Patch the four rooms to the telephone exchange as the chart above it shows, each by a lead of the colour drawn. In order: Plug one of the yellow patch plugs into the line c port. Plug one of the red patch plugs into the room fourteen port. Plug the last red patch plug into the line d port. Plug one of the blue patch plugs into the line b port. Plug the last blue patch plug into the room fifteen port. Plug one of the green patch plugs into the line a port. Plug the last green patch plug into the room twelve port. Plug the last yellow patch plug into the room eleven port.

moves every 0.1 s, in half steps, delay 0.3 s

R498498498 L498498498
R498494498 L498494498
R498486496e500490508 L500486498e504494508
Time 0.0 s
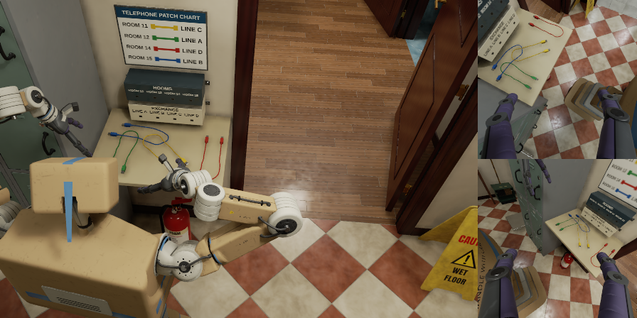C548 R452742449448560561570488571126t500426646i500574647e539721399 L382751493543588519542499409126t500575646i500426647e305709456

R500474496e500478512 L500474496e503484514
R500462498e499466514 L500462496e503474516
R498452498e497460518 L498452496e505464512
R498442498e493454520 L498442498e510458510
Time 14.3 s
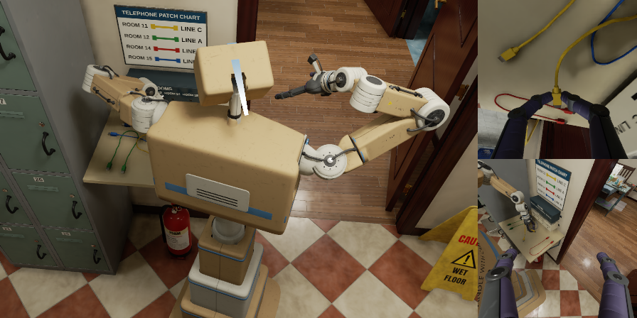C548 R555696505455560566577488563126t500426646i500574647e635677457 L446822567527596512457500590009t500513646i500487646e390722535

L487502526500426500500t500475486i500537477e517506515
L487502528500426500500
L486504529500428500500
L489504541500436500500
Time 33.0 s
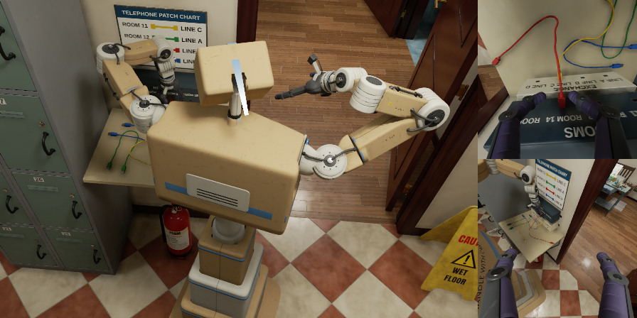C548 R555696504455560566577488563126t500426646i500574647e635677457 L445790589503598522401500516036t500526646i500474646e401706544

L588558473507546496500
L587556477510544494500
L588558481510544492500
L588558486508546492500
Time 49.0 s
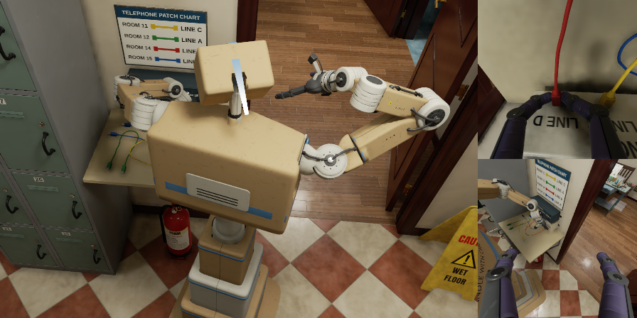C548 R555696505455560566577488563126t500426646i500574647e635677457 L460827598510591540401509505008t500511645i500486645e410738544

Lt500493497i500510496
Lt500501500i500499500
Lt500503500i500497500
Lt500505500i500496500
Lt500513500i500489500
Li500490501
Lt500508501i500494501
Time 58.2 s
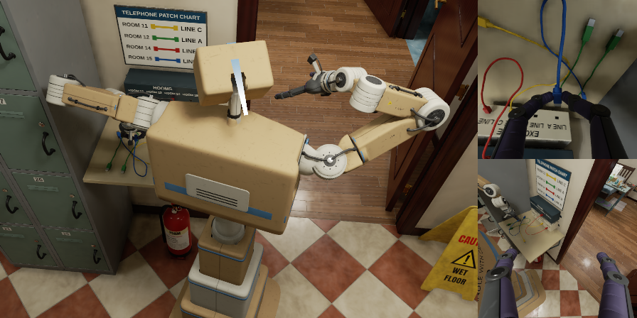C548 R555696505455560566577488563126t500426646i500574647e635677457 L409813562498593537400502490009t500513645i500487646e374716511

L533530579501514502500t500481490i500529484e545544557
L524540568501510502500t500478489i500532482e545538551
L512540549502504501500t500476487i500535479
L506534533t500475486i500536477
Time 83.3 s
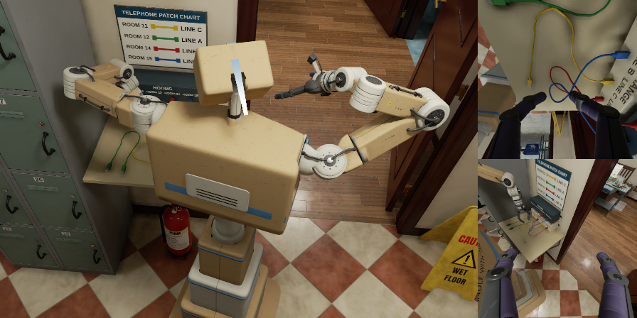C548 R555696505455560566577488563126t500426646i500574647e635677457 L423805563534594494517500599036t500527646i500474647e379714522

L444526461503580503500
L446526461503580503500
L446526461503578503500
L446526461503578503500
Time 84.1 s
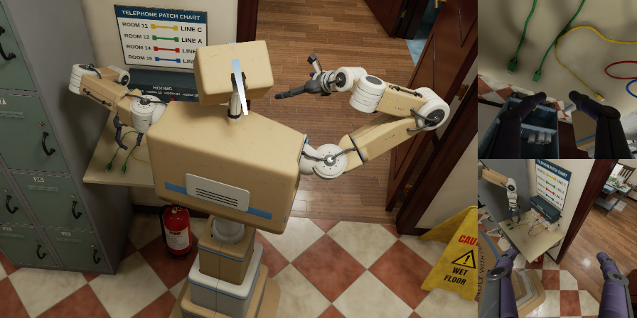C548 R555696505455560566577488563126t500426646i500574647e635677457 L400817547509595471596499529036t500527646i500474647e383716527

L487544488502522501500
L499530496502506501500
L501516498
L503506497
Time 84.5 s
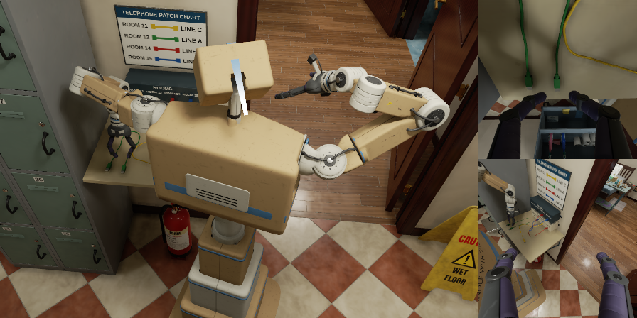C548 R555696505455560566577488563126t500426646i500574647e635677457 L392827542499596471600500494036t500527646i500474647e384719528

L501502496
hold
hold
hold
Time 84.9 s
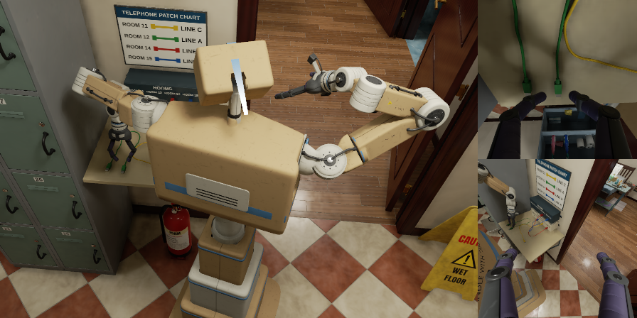C548 R555696505455560566577488563126t500426646i500574647e635677457 L392830542499596471600500494036t500527646i500474647e385720529

hold
hold
L502496499
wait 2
L503496497
hold
L501498496t500495500i500505500
L502512492
L501528488t500495500i500505500
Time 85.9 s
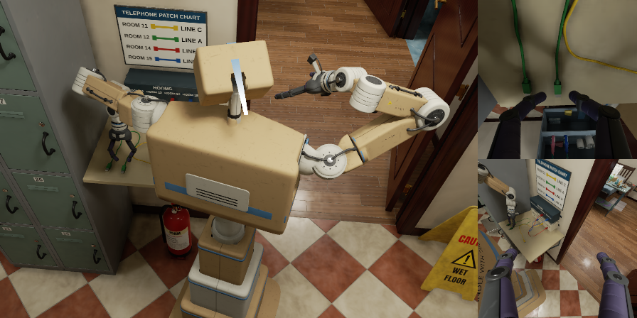C548 R555696505455560566577488563126t500426646i500574647e635677457 L392830542499596471600500494036t500527646i500474647e385720529

L502538484t500495500i500505500
L502536484t500495500i500505500
L502528486t500495500i500505500
L500516492t500495500i500506500
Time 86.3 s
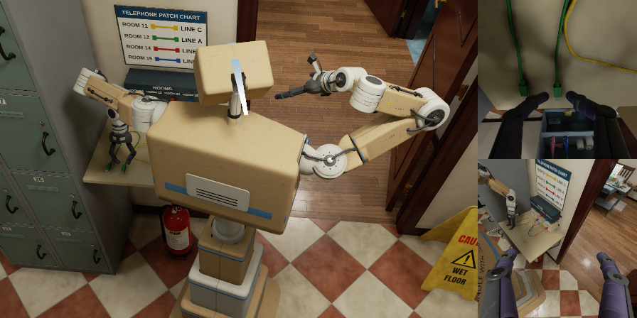C548 R555696505455560566577488563126t500426646i500574647e635677457 L392835541499596471600500494024t500521646i500480647e386723530

L500506494t500495500i500505500
L501502496t500495500i500505500
Lt500499500i500501500
Lt500490495i500516493
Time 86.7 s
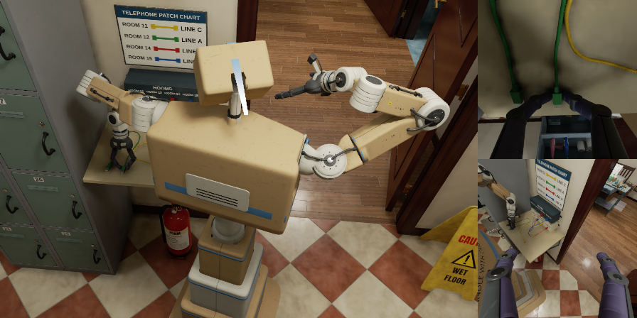C548 R555696505455560566577488563126t500426646i500574647e635677457 L392839539498596471600500494013t500515646i500485647e387725531

Lt500481490i500530484
Lt500474485i500538476
L499498498
L501480498
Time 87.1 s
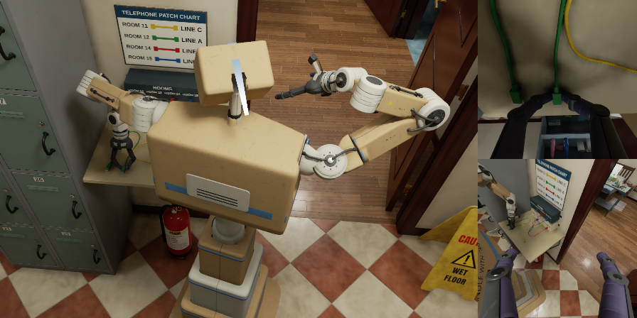C548 R555696505455560566577489563126t500426646i500574647e635677457 L392839539499596471600500494009t500513645i500487646e387725531

L501456498500498500500t500476487
L501434502500488500500t500481491i500530484
L502426509500474500500
L503442521500454500500t500478488i500533480
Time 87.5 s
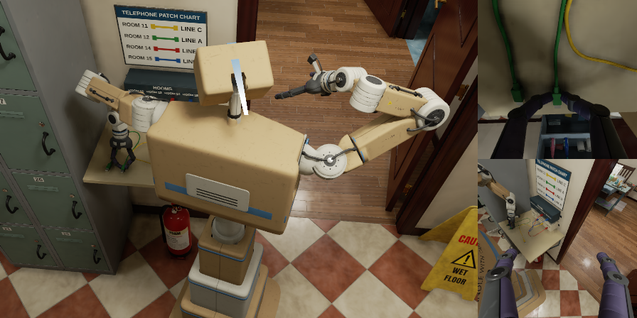C548 R555696505455560566577489563126t500426646i500574647e635677457 L392836539499596471600500495008t500512645i500487646e385723529

L505464530498436499500t500475486i500536477
L505482534498426499500
L507488537500422500500t500478489i500533481
L505492534499422502500t500476487i500536478
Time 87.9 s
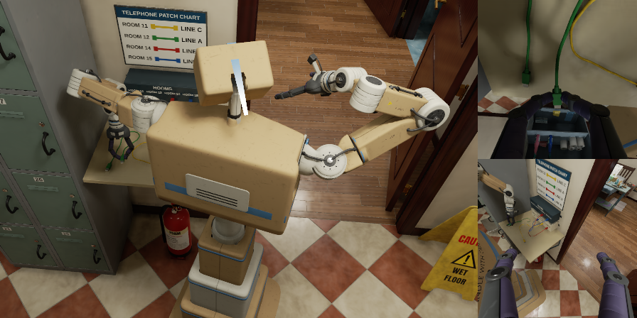C548 R555696504455560566577488563126t500426646i500574647e635677457 L393825543507596472597500524008t500512645i500487646e381719525

L505492534500422500500
L505494534500422500500
L505494534500422500500i500536477
L506494533500422500500
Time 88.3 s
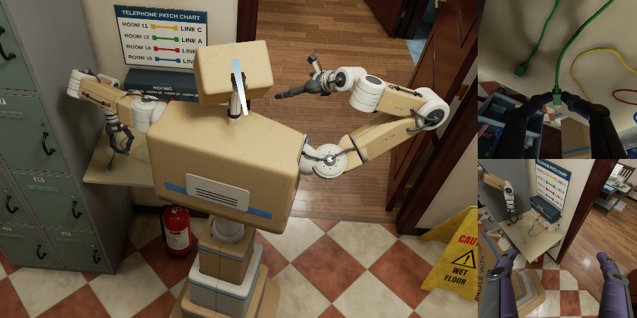C548 R555696505455560566577488563126t500426646i500574647e635677457 L394823552521596480569500572008t500512645i500487646e381719524

L505494534502420501500
L508494533502422501500
L508496533500420500500t500478489i500533481
L508498533500420500500t500476487i500536478
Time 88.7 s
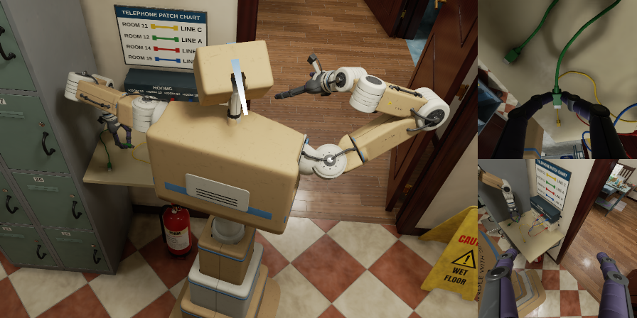C548 R555696505455560566577488563126t500426646i500574647e635677457 L395823559528596493522500598008t500512645i500487646e379720521

L507498535500422500500
L509498536502422501500i500536477
L510498534502420501500t500478488i500534480
L510500534502420501500t500477488i500535479
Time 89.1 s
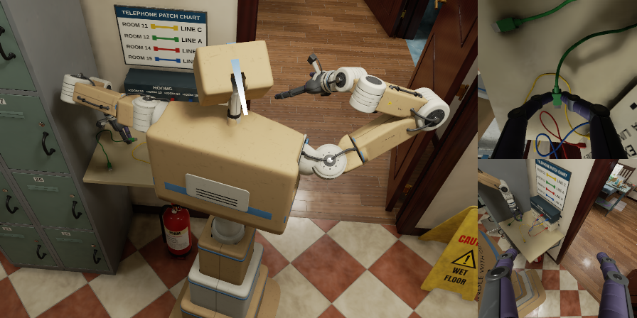C548 R555696505455560566577488563126t500426646i500574647e635677457 L397823567527596509466501594008t500512645i500487646e377719518

L509500536500420500500t500476487i500536478
L509500536500420500500i500536477e511500521
L509502537500422500500e518506527
L510502548502428501500e525512538
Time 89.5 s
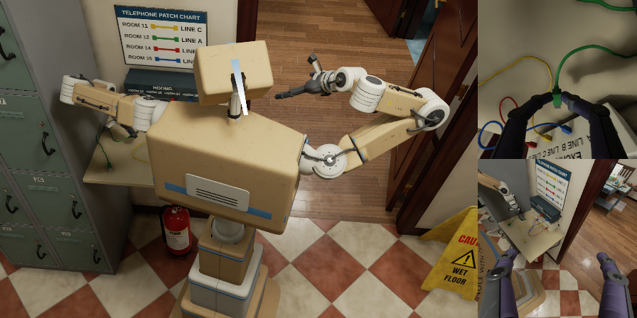C548 R555696505455560566577488563126t500426646i500574647e635677457 L398824575518596522422500562008t500512645i500487646e377720518

L511506554500436500500
L510504556500460500500
L508506550500482500500
L504502532
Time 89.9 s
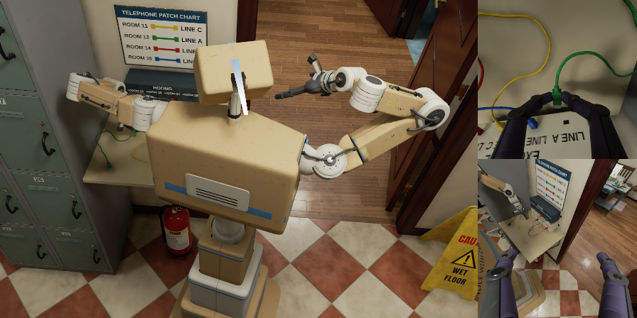C548 R555696505455560566577488563126t500426646i500574647e635677457 L399825586505596528401500516008t500512645i500487646e382722525

L501500519t500478488i500534480
L500498506t500481490i500530483
L502498501501500502500t500486494i500522489
L502496499t500490496i500517493
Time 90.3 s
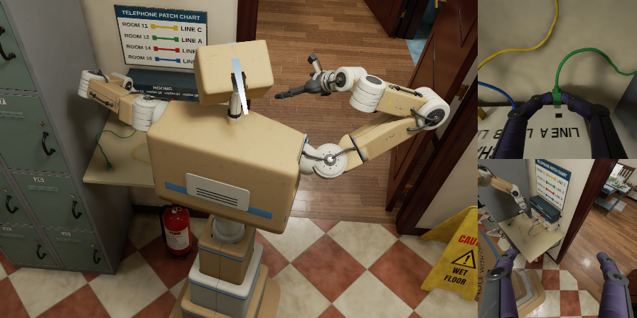C548 R555696505455560566577488563126t500426646i500574647e635677457 L400826594503596528400501508008t500512645i500487646e387725531

hold
hold
hold
L500494506501500498500
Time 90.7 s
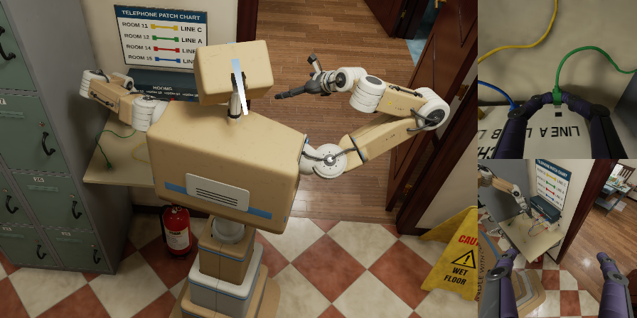C548 R555696505455560566577488563126t500426646i500574647e635677457 L400827594502596529400500508009t500513645i500487646e388725532

L500492515501500496500
L501492519
L504496518501500498500
L505496514
L501496511
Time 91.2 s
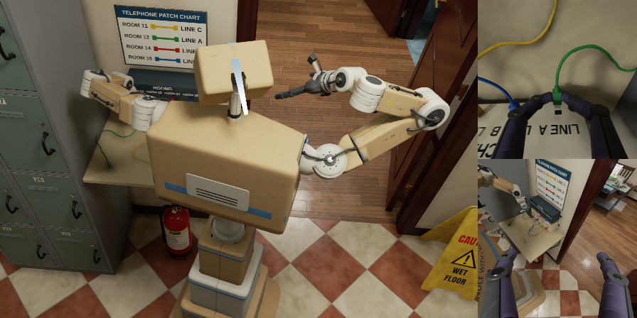C548 R555696505455560566577488563126t500426646i500574647e635677457 L400826596503596529400501508009t500513645i500487646e389725533

L501496511
L501496511
L502496515t500487494i500520491
L504496518t500485493i500523489
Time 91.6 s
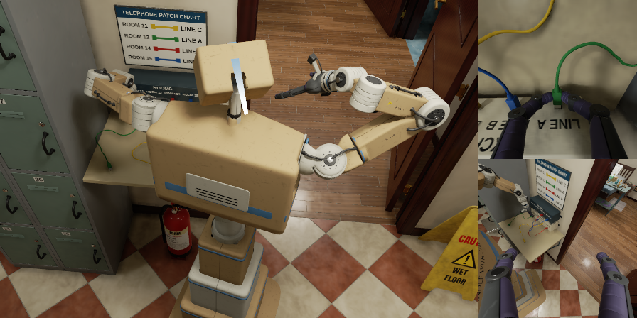C548 R555696505455560566577488563126t500426646i500574647e635677457 L401826600504596529400502508009t500513645i500487646e392726535

L503496519t500482491i500527486
L505494522t500480490i500530483
L505494522t500478488i500534480
L504496518t500476487i500537477
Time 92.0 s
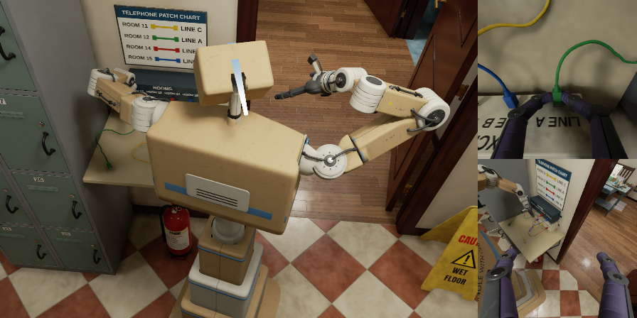C548 R555696504455560566577488563126t500426646i500574647e635677457 L400826602504596528400502508009t500512645i500487646e394727537

L504496516
hold
hold
hold
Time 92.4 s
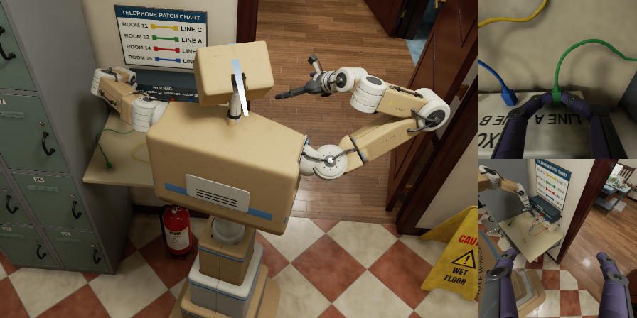C548 R555696504455560566577488563126t500426646i500574647e635677457 L401826603504596527400502508008t500512645i500487646e396727538

L502496507
L502496499
L502496494
L502496492
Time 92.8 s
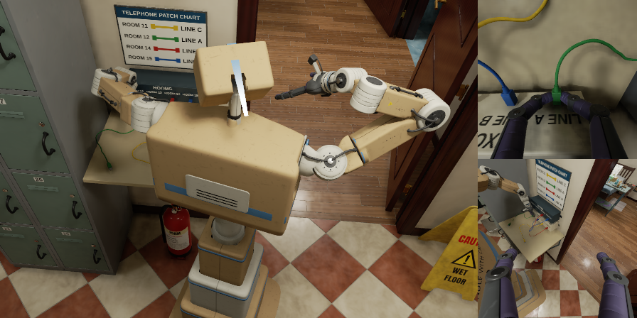C548 R555696504455560566577488563126t500426646i500574647e635677457 L401826603504596528400502508008t500512645i500487646e395727538

hold
hold
Lt500483492i500526487
Lt500494498i500510497
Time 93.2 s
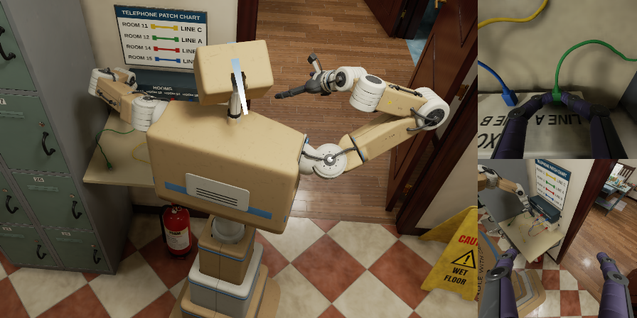C548 R555696505455560566577489563126t500426646i500574647e635677457 L401826603504596529400502508008t500512645i500487646e393727537

Lt500501500i500499500
Lt500503500i500497500
Lt500504499i500495499
Lt500512500i500488500
hold
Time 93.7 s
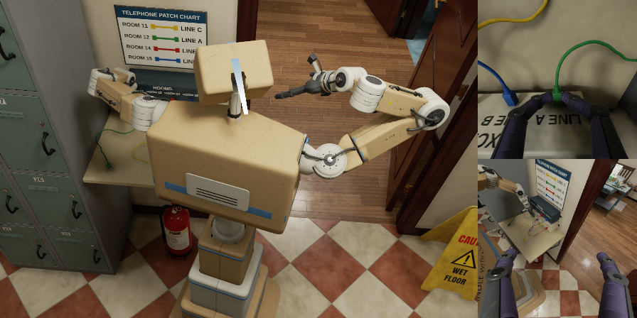C548 R555696505455560566577488563126t500426646i500574647e635677457 L401826602504596529400502508012t500514646i500486646e393727536

Lt500507501i500493501
hold
hold
L502494494
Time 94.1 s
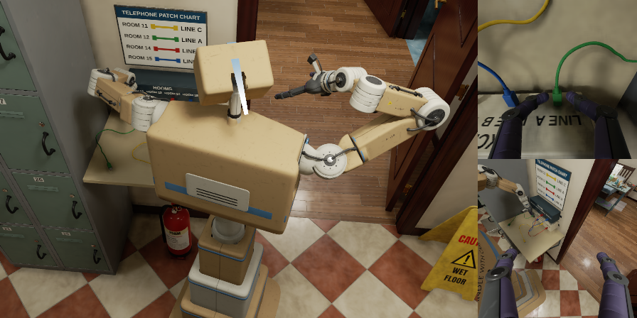C548 R555696505455560566577488563126t500426646i500574647e635677457 L401826602504596529400502508033t500526646i500475646e393727536

L501482482
L499468465499502502500
L494456445499510502500
L489454433498522501500
L482464433494542500500
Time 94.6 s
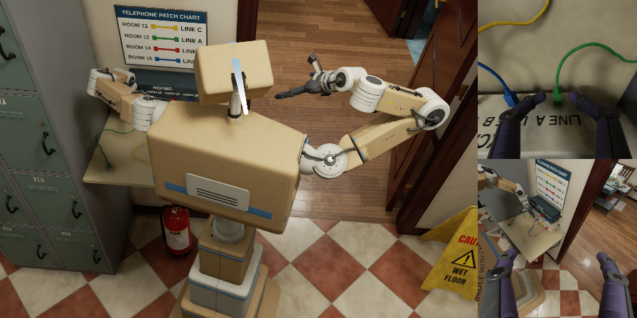C548 R555696505455560566577489563126t500426646i500574647e635677457 L401824600504596529400502508035t500526646i500474647e390724534

L479480439489562501500
L475494444487574503500
L476500450489576503500
L475500452489578503500
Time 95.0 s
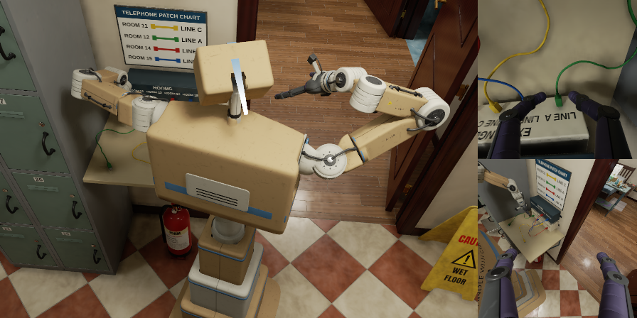C548 R555696504455560566577488563126t500426646i500574647e635677457 L398817588508596525404501529035t500526646i500474647e381719524

L476500450491580504500
L476500448491580504500
L476502450493578504500
L478502451495578503500e504492509
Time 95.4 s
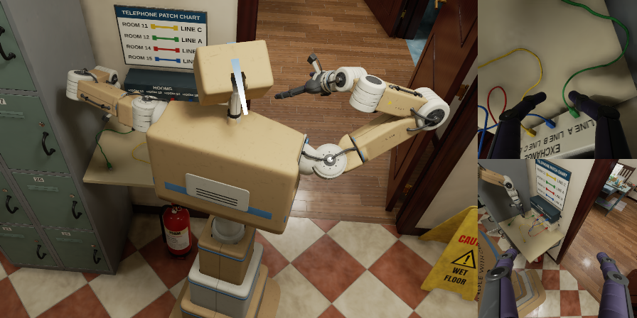C548 R555696505455560566577489563126t500426646i500574647e635677457 L393817578516598511433503574035t500526646i500474647e380718523

L478502451497580503500
L478500451498580501500
L476502450496578501500
L476500450496578499500
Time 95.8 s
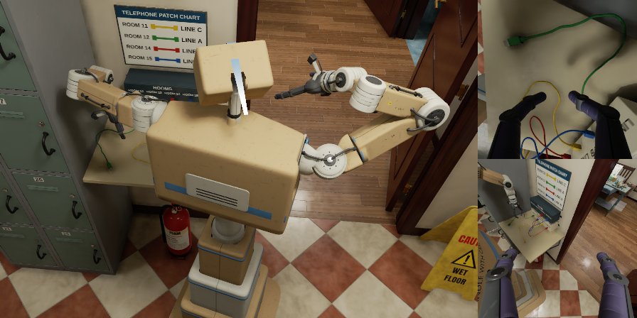C548 R555696505455560566577488563126t500426646i500574647e635677457 L388818567516599498482505598035t500526646i500474647e380717524

L476500450495578497500
L476502448495580497500
L478504451494576498500
L479510453494574498500
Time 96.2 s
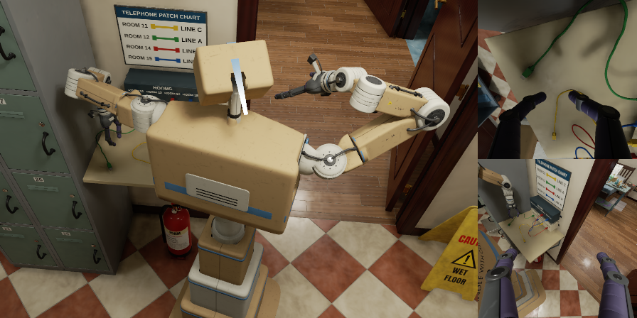C548 R555696505455560566577488563126t500426646i500574647e635677457 L382819557512599487537507593035t500526646i500474647e380717522

L482516456494568498500
L488530468496548499500
L494538482498524499500
L500532494
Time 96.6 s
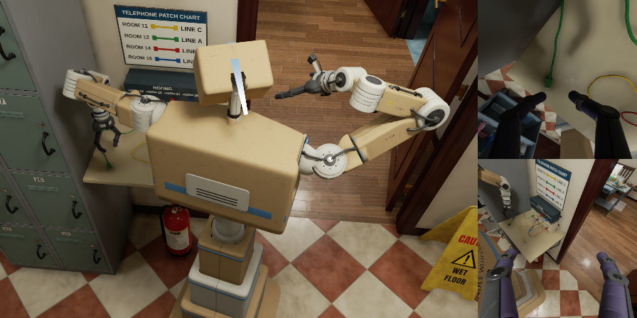C548 R555696505455560566577488563126t500426646i500574647e635677457 L377821548504598479579509560035t500526646i500474647e379717521

L501518498
L501506498
hold
L503498497
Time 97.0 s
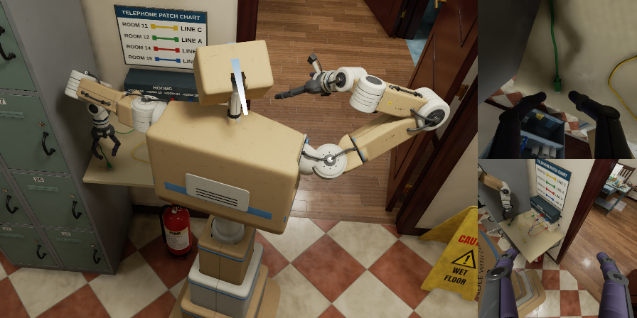C548 R555696505455560566577488563126t500426646i500574647e635677457 L376828545501597476588510546035t500526646i500474647e381720524

hold
hold
hold
L500512494t500495500i500505500
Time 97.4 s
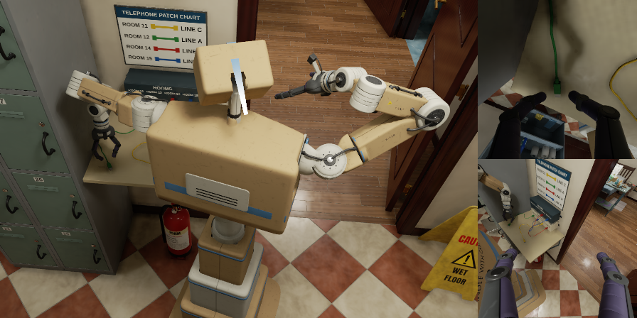C548 R555696505455560566577488563126t500426646i500574647e635677457 L376829545501597477588510547035t500526646i500474647e381720524

L501528490
L501540488t500495500i500505500
L501538488t500495500i500505500e511526507
L501530488t500495500i500505500e507524504
L500516492t500495500i500505500e504516501
